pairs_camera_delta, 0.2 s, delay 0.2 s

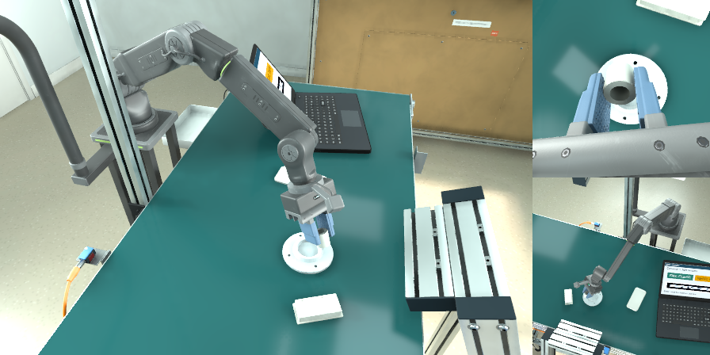R 107 112 737, 28 91 30, -81 39 -44, 27. Camera 655, -1 -76 -65

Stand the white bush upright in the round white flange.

position x=-4 y=-1 z=+9 rotation rx=+11.8 ry=+0.9 rz=+11.0 grip=-27
